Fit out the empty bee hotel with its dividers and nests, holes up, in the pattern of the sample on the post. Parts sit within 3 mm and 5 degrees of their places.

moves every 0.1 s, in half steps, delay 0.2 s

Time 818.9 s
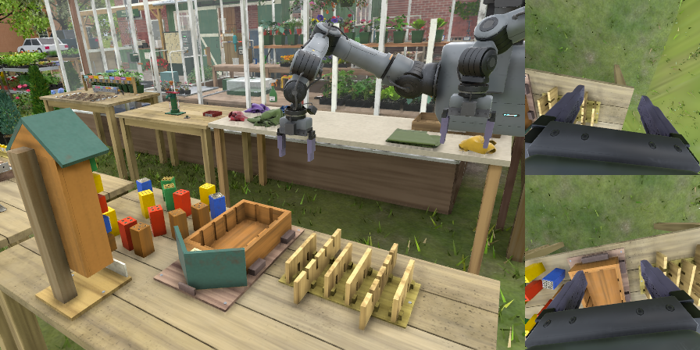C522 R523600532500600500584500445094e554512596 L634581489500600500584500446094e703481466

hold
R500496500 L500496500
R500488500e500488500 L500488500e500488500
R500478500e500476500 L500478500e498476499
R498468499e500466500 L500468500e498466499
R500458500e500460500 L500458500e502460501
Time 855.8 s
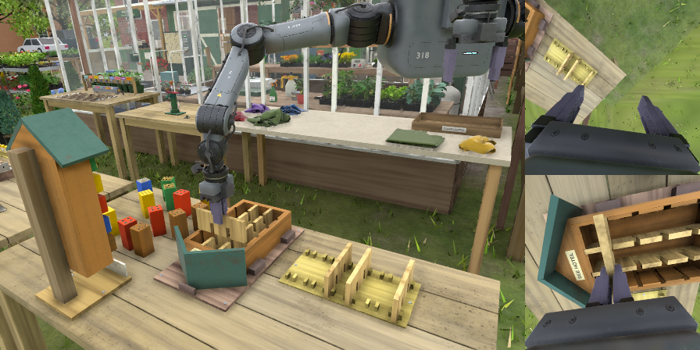C522 R463627480500600500554500584010e488510532 L620534470500600500600500495094e691434483

R500518500e502502487
R499518499500500500500
R500522500
R500522500
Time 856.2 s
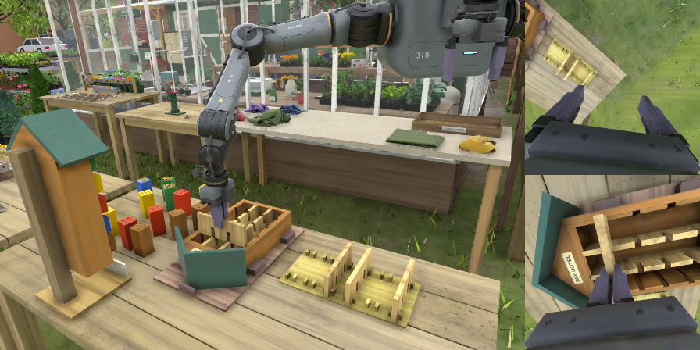C522 R463631480500600500555500584010e488511529 L620534470500600500600500495094e691434483

R500522500
R500524500
R500524500
R501524501
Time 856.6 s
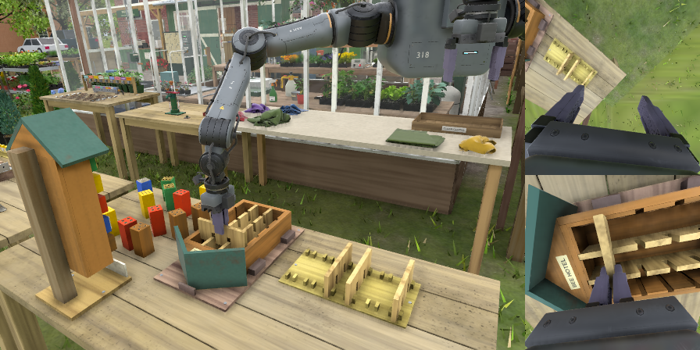C522 R463636480500600500555500584010e489514526 L620534470500600500600500495094e691434483

R500524500
R500526500
R500524500
R500520500
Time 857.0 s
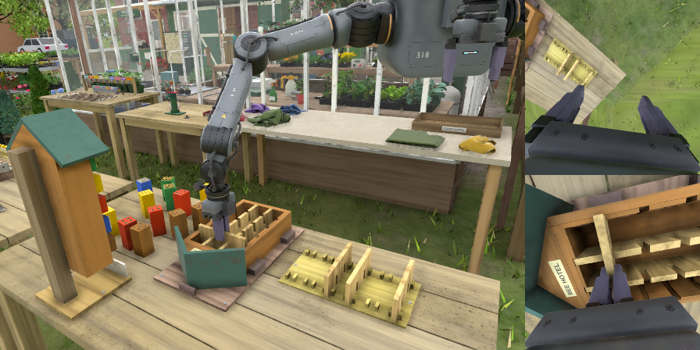C522 R463642480500600500554500584010e490517524 L620534470500600500600500495094e691434483

R500518500
R500510500
hold
hold
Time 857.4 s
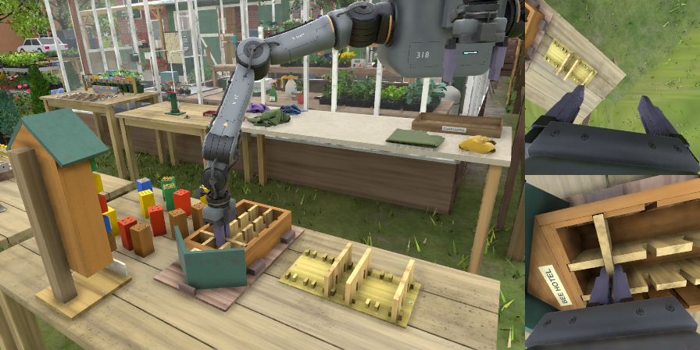C522 R463647480500600500555500584010e492521521 L620534470500600500600500495094e691434483

R500500500500500500526
hold
hold
hold
hold
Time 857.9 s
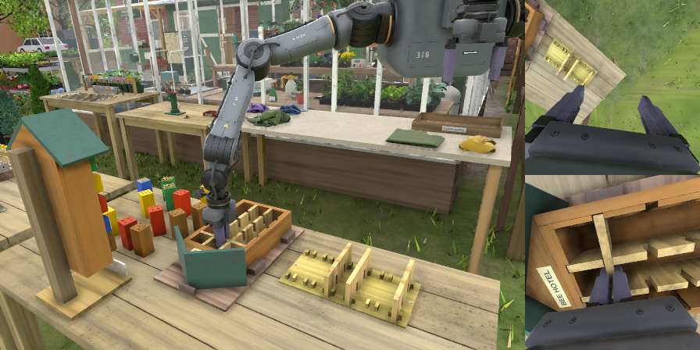C522 R463647480500600500555500584013e492521521 L620534470500600500600500495094e691434483

hold
R500494500
R500462500
R501432499500498500500
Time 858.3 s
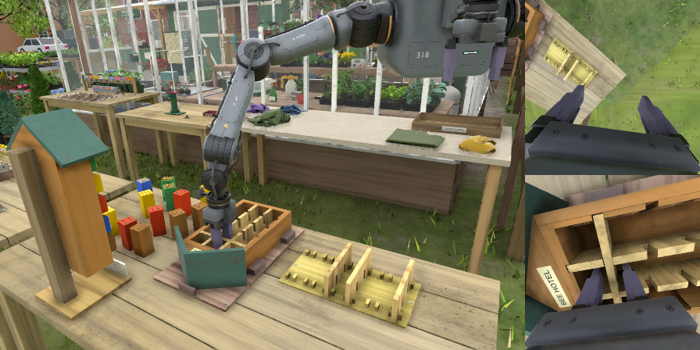C522 R463647480500600500555500584036e492521521 L620534470500600500600500495094e691434483

R519442493500488500500
R541470485500476500500
R558488480500468500500
R560496479500464500500
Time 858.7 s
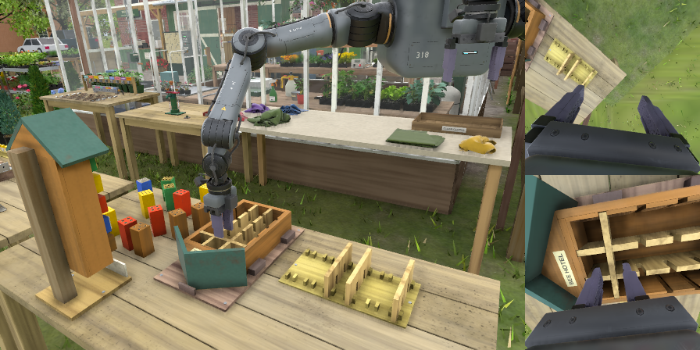C522 R466636479500600500549500587036e489514527 L620534470500600500600500495094e691434483

R561500477500464500500
R563500476501464499500
R561500477501464499500
R561500480500464500500e503498483
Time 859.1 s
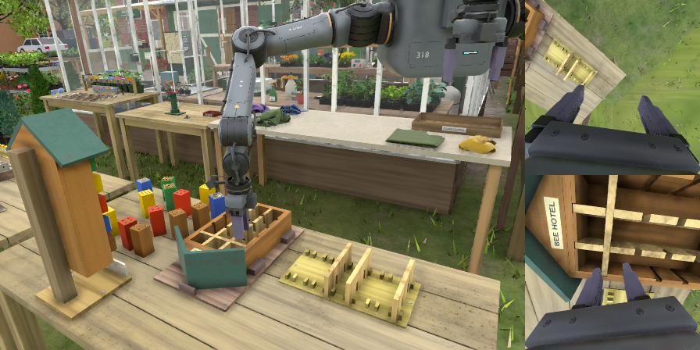C522 R480635474499600500524500597036e489513527 L620534470500600500600500495094e691434483

R563502479499464499500e503498480
R561500477499466499500
R561500480500466500500
R561502477500464500500
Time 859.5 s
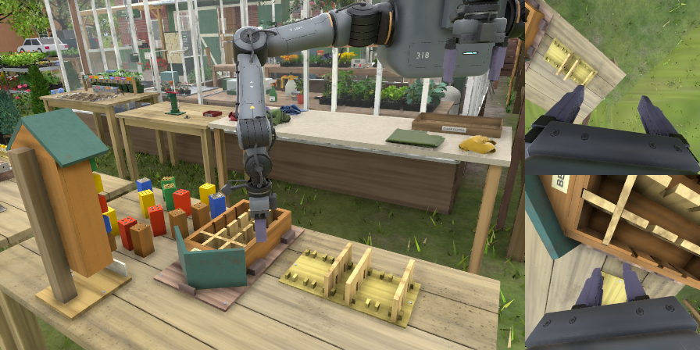C522 R493635469500600500496500600036e490513523 L620534470500600500600500495094e691434483

R561502477500464500500
R561502477500464500500
R563502479500464500500
R563502479500466500500
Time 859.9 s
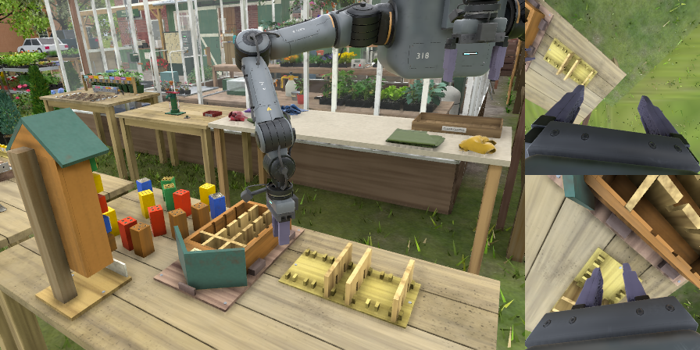C522 R507635464500600500468500595036e492515518 L620534470500600500600500495094e692435484

R561502477500466500500
R560504479500464500500
R561504480501464499500
R563504479500464500500e524506455
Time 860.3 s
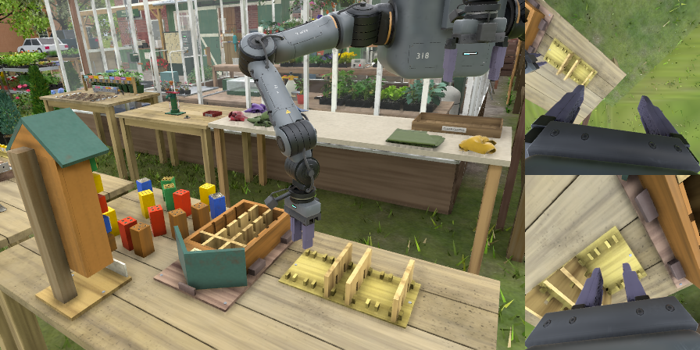C522 R521636459500600500444500583036e495517510 L620534470500600500600500495094e692435483

R561504477500464500500e525504454
R559506477500466500500
R551508481500474500500
R541508485500482500500
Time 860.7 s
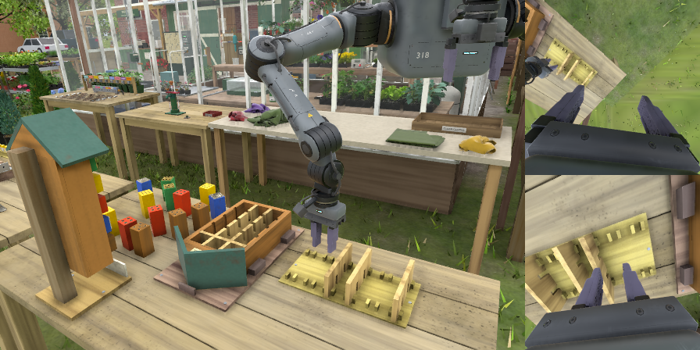C522 R535637455500600500423500564036e500519501 L620534470500600500600500495094e691434483

R523506492
hold
hold
hold
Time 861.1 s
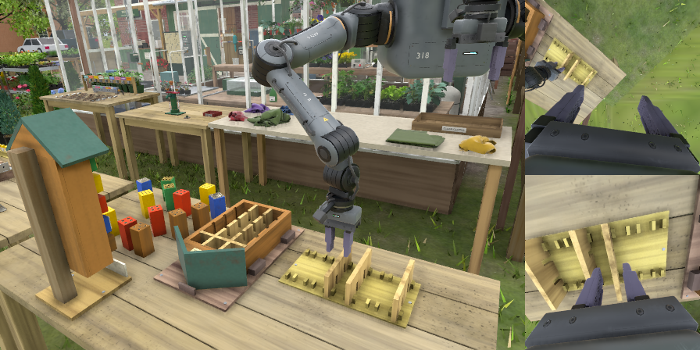C522 R542638452500600500416500555036e504521494 L620534470500600500600500495094e692434483

hold
R505524509
R508548514
R507556513
R501548504
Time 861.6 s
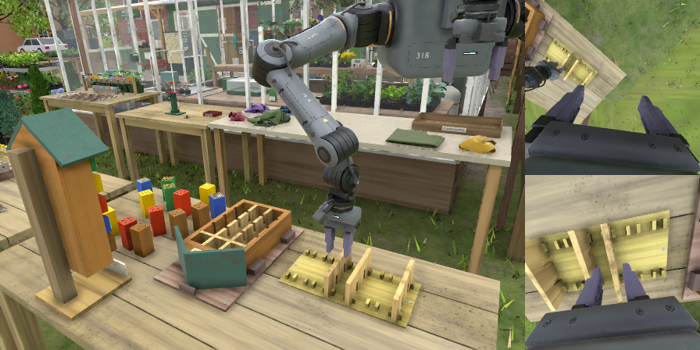C522 R543640453500600500416500555036e505522494 L620534469500600500600500495094e692434483

R500528500
hold
R499500499
hold
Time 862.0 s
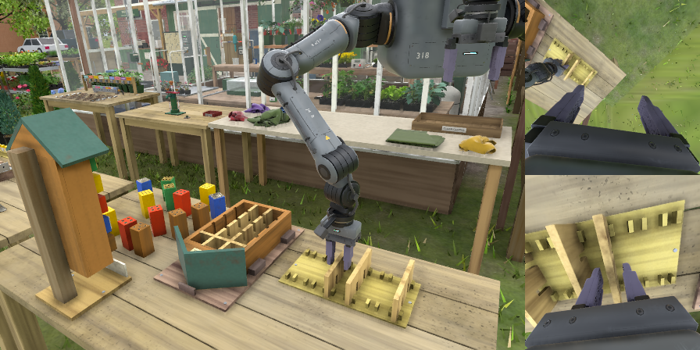C522 R544650454500600500416500555036e508528493 L620534470500600500600500495094e692434483

R500500500500500500464
hold
hold
hold
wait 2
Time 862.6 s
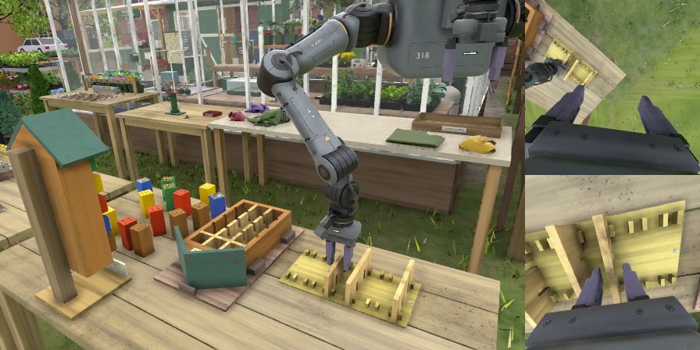C522 R543650454500600500416500555031e508528493 L620534470500600500600500495094e692434483

hold
hold
R500496500
R500474500
R500450500
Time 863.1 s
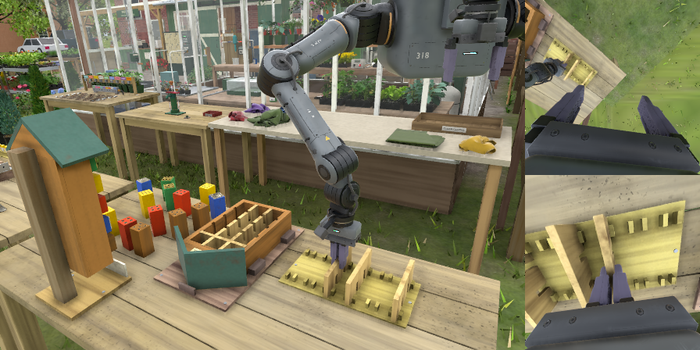C522 R543650454500600500416500555010e508528493 L620534470500600500600500495094e692434483

R496434501500508500500e478462512
R490430504500516500500
R474438514501526499500
R460450522501534499500
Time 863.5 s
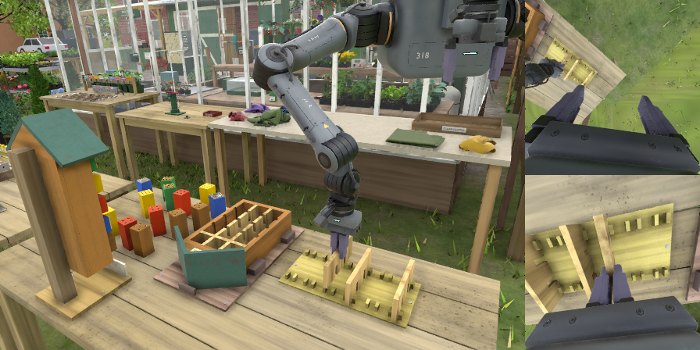C522 R543641454500600500418500557010e504522495 L620534470500600500600500495094e692435483

R448464527500536500500
R444474528500536500500
R440480532501536501500
R440484532501536501500
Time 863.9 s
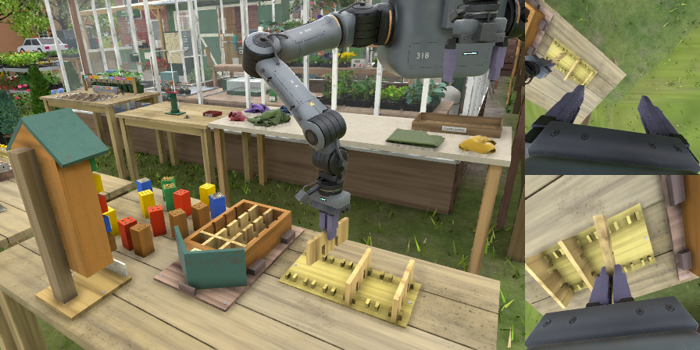C522 R535629458500600499433501575010e497516505 L620534470500600500600500495094e692435483

R438488531500538500500
R438492531500538500500
R440494532500536500500
R438494531500536500500
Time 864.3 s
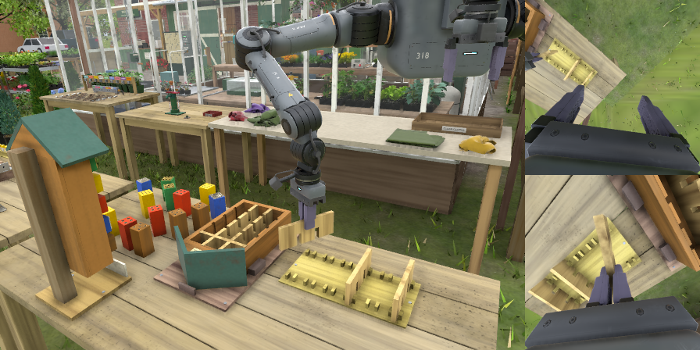C522 R522625466500600500458500591010e491512517 L620534470500600500600500495094e692435483

R437496532500536500500
R437498532500536500500
R437498532500536500500
R438498531500536500500
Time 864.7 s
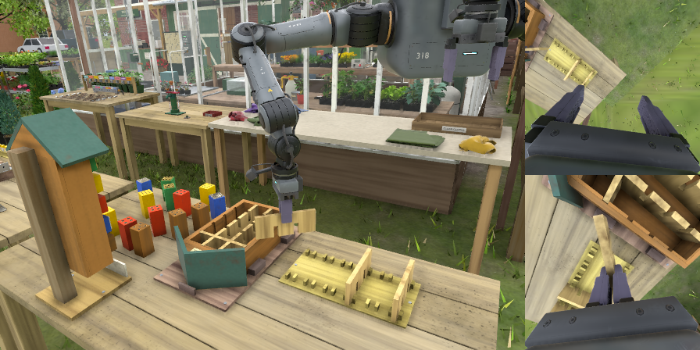C522 R508624473500600500485500599010e488510528 L620534470500600500600500495094e692435483

R440502532500536500500
R438504534500536500500
R437502532500536500500
R438504531500536500500
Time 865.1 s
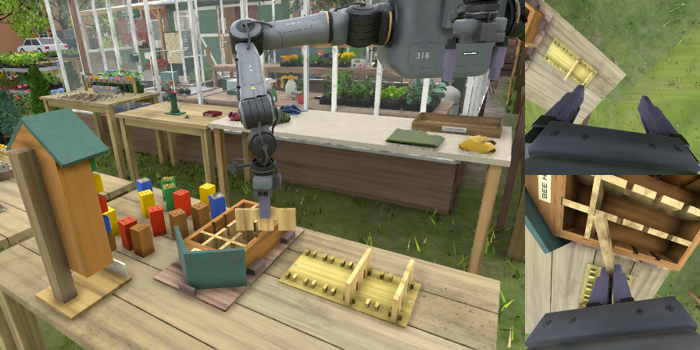C522 R494624480500600500513500599010e487507537 L620534470500600500600500495094e692435483

R440506532500536500500
R440508532501536501500
R447510528500528503500
R460510522499518501500
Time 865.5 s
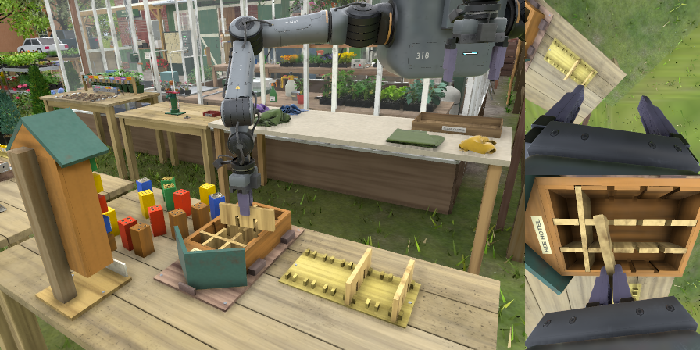C522 R480625487501600500541500591010e487506542 L620534470500600500600500495094e692435483

R477506511500508500500
R493502501
R500500500500500500500
hold
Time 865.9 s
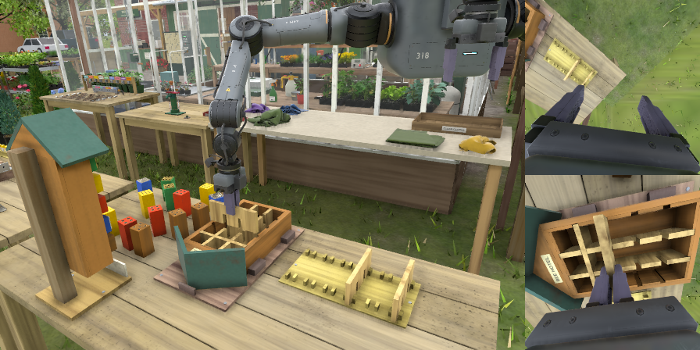C522 R471627492500600500554500584010e487505543 L620534470500600500600500495094e692435483

hold
hold
R501508499
R501518499
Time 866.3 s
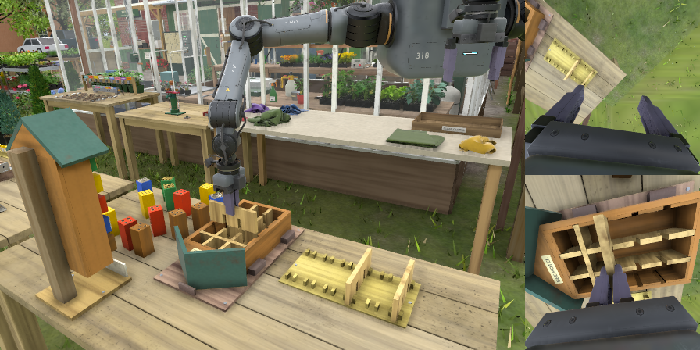C522 R471627492500600500554500584010e487505543 L620534470500600500600500495094e692435483

R500520500
R500518500
R500520500
R500520500
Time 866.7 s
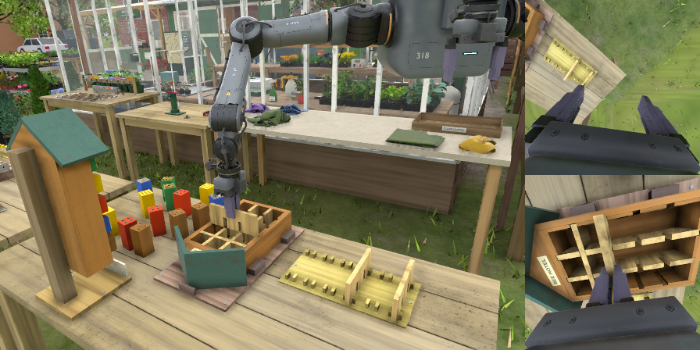C522 R471630492500600500554500584010e487506541 L620534470500600500600500495094e692435483

R500522500
R500524500
R500524500
R500524500
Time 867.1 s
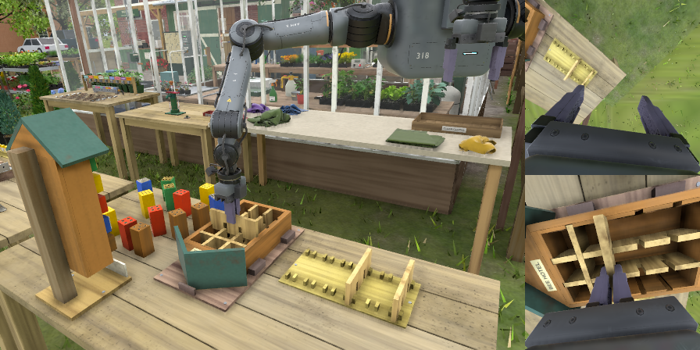C522 R471635492500600500554500584010e487508538 L620534470500600500600500495094e692435483

R500524500
R500524500e502508479
R500524500
R500522500
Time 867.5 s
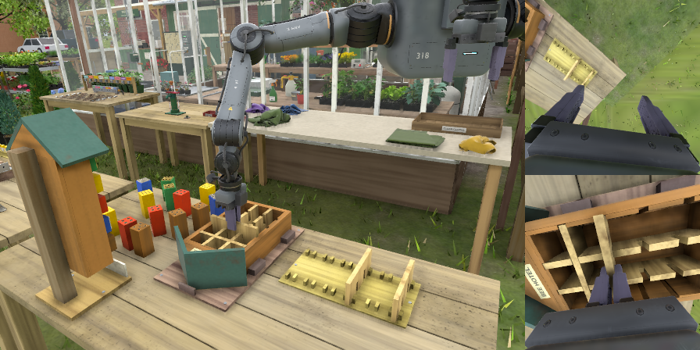C522 R471641492500600500554500584010e488511535 L620534470500600500600500495094e692435483

R500522500
R500518500
R500510500
hold
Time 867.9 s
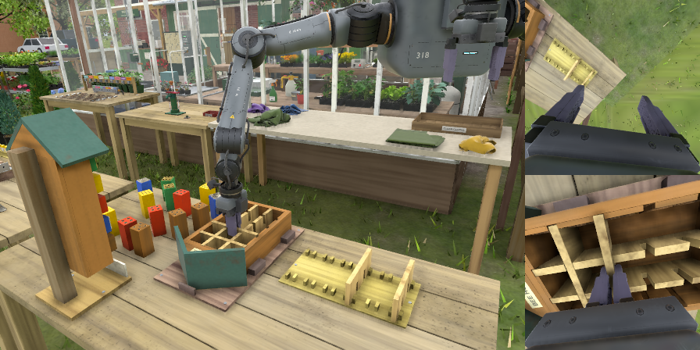C522 R471646492500600500554500584010e489514530 L620534470500600500600500495094e691434483

hold
hold
R500502500500500500526
hold
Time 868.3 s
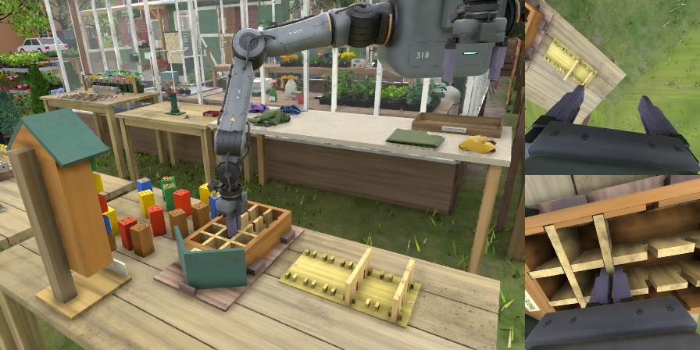C522 R471647492500600500554500584010e489514530 L620534470500600500600500495094e691434483

hold
hold
hold
hold
R500492500
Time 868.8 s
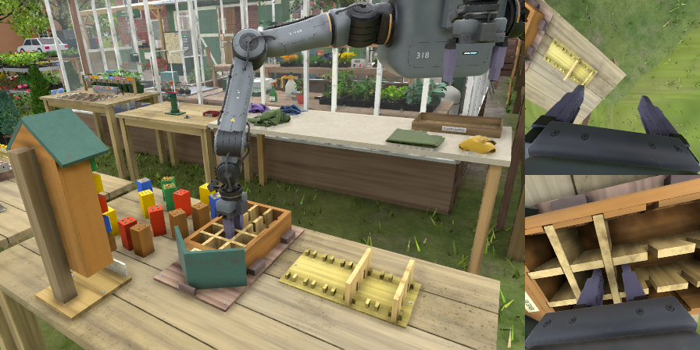C522 R471647492500600500554500584036e489514530 L620534470500600500600500495094e691434483

R500460500
R503432497500498500500
R520442486500488500500
R546470473500476500500
